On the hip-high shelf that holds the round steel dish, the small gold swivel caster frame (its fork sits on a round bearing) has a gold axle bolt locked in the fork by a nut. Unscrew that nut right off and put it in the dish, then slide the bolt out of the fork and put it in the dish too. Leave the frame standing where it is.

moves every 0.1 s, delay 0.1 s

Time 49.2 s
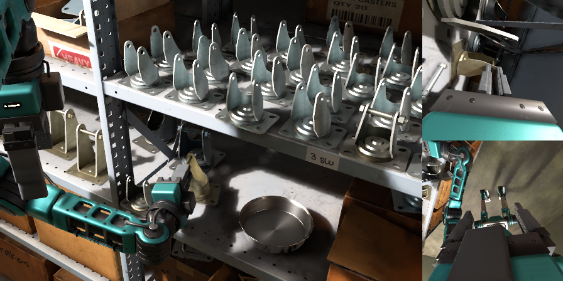C534 R442588369500600500523500403094e447547297 L482651454521498598483402502012e402643426

L499503500499499500500
hold
L499503500499500501500
hold
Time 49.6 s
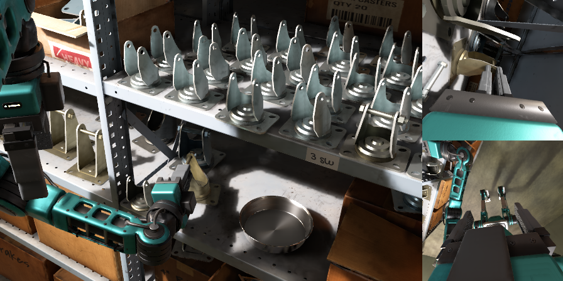C534 R442588369500600500523500403094e447547297 L482651454521498598481402502012e402643426

hold
L500500500500500500500
hold
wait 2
L500502500504499525510
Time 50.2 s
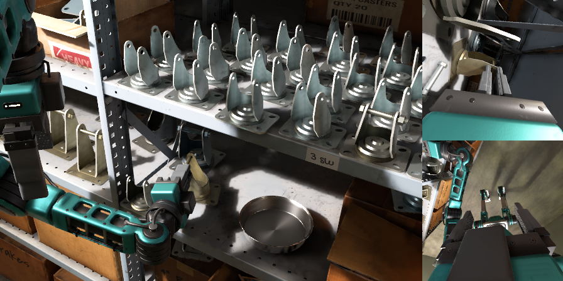C534 R442588369500600500523500403094e447547297 L482651454521498598481402502012e402643426

L499503500510499548500
L499503500513499556500
L500501500513500557500
L500499500513500558500
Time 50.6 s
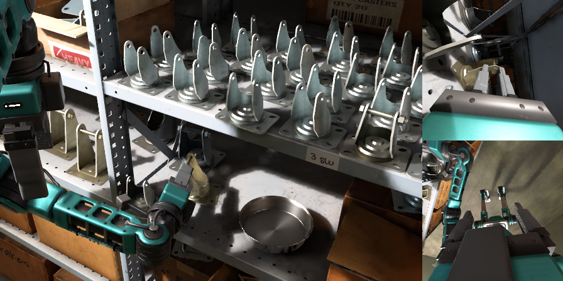C534 R442588370500600500523500403094e447547297 L482652454521499598547412490022e403642427

L500500500513499558500
L500500500513499558500
L500499500513500558500
L500499500513500558500
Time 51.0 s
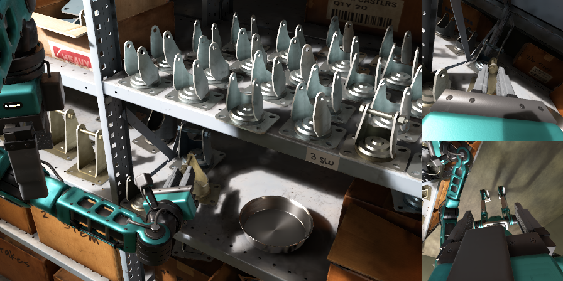C534 R442588369500600500523500403094e447547297 L482652454520500598597483480022e404640429

L500500501514500558500
L500500501514500558500
L500500500513500558500e506492508
L500501500513500558500
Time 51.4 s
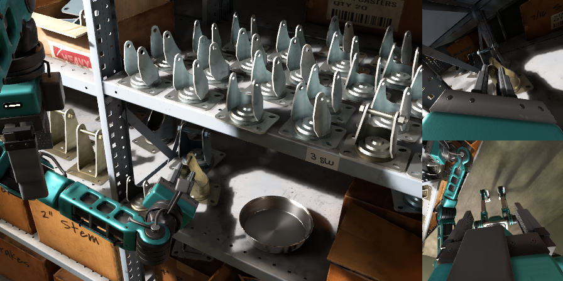C534 R442588369500600500523500403094e447547297 L482652454521499598573566485022e406638432

L501500500512500555486
L500500500508499535500
L500500500502500509500
L500501500495500480500
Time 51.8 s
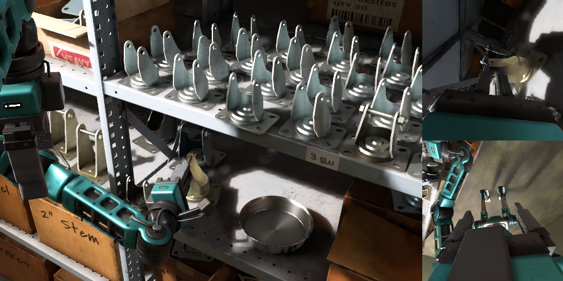C534 R442588369500600500523500403094e447547297 L482651454520499598519598497013e408635435

L500502500489500456500
L500502500487501444500
L500502500486501441496
L500502499486500441500
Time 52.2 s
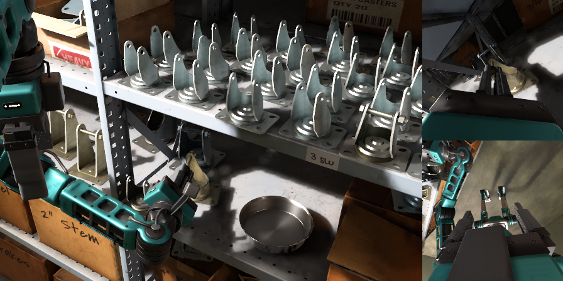C534 R442588369500600500523500403094e447547297 L482651454521499598574565485012e406637433

L500502499486500442500
L499502499486500442500
L499502499486500441500
L500502499486501441500
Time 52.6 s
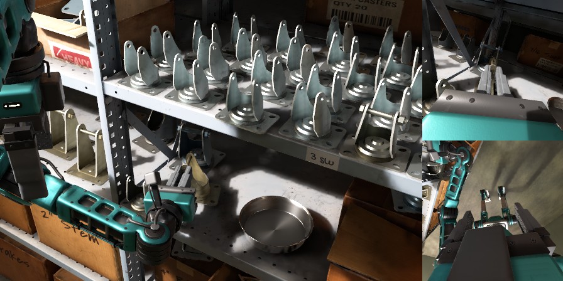C534 R442588369500600500523500403094e447547297 L482651454520499598596482480012e404640430

L500502499486501442500
L499502499486500441500
L499502499486500441500
L499502499486501442500
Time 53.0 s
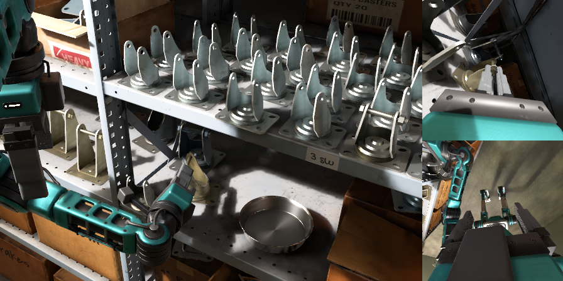C534 R442588369500600500523500403094e447547297 L482651454520499598546412489012e403642427

L500502499487501447510
L500502499495500485500
L500503499506499530500e502497505
L500501500512500552500
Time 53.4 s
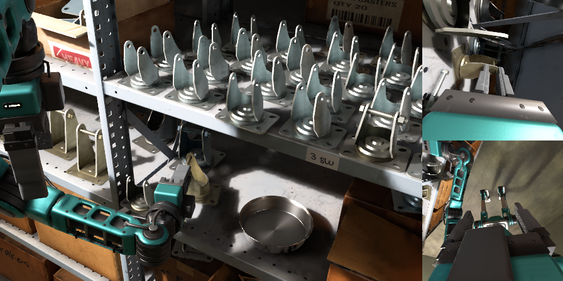C534 R442588369500600500523500403094e447547297 L482652453521499598507400498022e402643425

L500500501513500557500
L500499501513499558500
L500500501513499558500
L500500501513500558500
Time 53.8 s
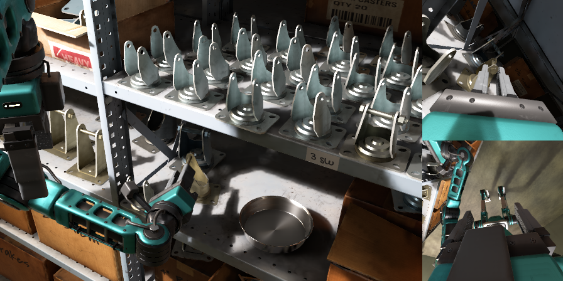C534 R442588369500600500523500403094e447547297 L482652454520499598580442483022e403641428

L500500501513500558500
L500500501513500558500
L500500501513500558500
L500500500514500558500
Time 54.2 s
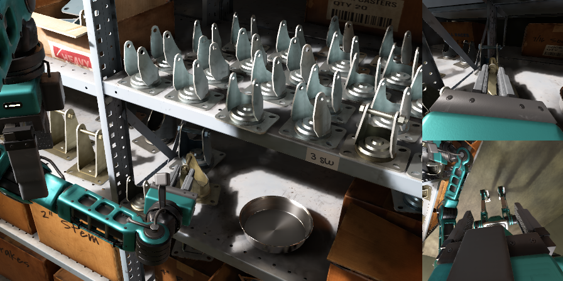C534 R442588369500600500523500403094e447547297 L482652454521500598594527480022e405639431

L500500500514500558500
L500500500513499558500
L501499500512499555486
L500500500508500535500
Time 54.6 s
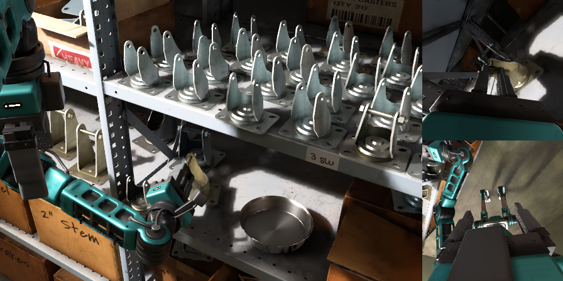C534 R442588370500600500523500403094e447547297 L482652454520500598538592492022e407637434

L500500501502500509500
L500501500495500479500
L500502500489501455500
L500502500487501445500
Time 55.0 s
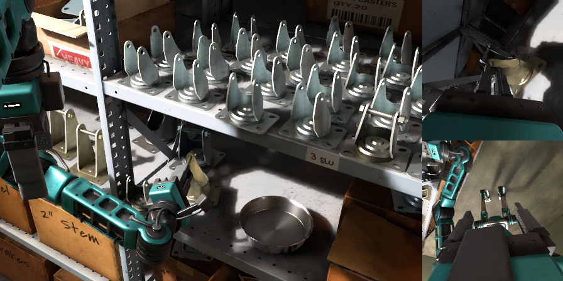C534 R442588369500600500523500403094e447547297 L482651454520499598540591492012e407636434

L500502500486500442496
L500502499486500441500
L499502499486500441500
L499502499486500442500e497504495
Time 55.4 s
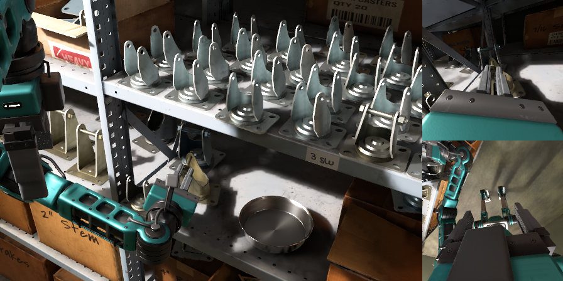C534 R442588369500600500523500403094e447547297 L482651454521499598595526480012e405639431

L500502499486500442500
L500502499486500441500
L500502499486501441500
L499502499486501441500
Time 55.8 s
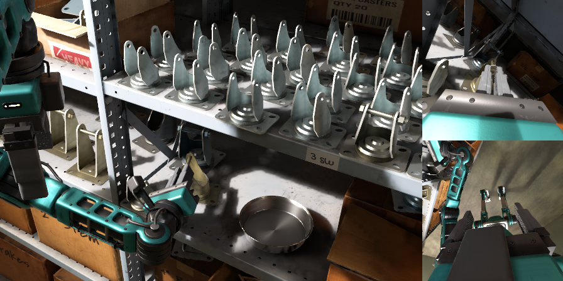C534 R442588369500600500523500403094e447547297 L482651454520499598579441483012e404640429

L499502499486500442500
L499503499486500442500
L500503500487500444500
L500503500491500463500
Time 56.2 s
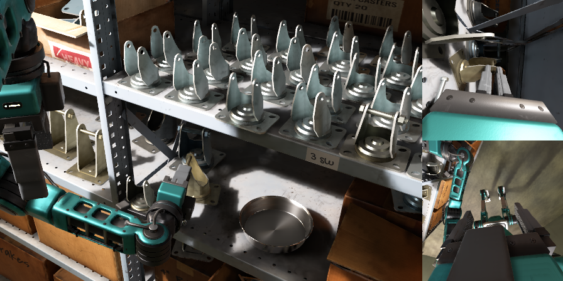C534 R442588369500600500523500403094e447547297 L482651454521499598505400497012e402642426

L500503500495500486500
hold
hold
L500500500500500500500
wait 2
